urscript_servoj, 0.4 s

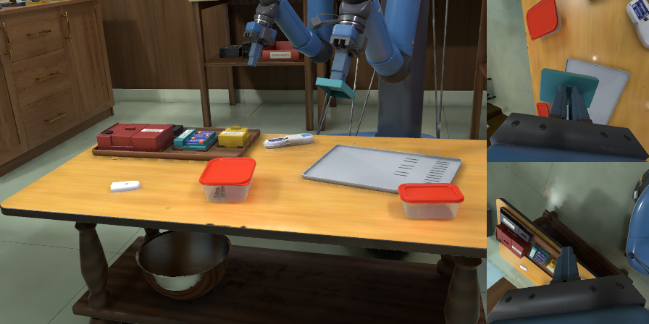R joints -12 -6 144 0 -113 -78, 406 -147 185, 41 9 -91, -91 2 -41, 0. L joints 23 9 133 0 -113 97, 470 381 219, 44 19 -88, -75 -45 -48, 11. Torso joints 327. Base. Camera 1266 1385 505, -43 -83 -36, -87 48 -6
servoj([-0.2107, -0.1031, 2.5119, -0.0032, -1.9735, -1.3615]) # right
rq_move(255) # right
servoj([0.4030, 0.1513, 2.3255, 0.0019, -1.9744, 1.6915]) # left
rq_move(226) # left
set_torso([0.327])
set_base([0.000, 0.000, 0.0000])

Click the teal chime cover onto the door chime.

rq_move(255) # left
set_torso([0.292])
set_base([0.000, 0.000, -0.0002])
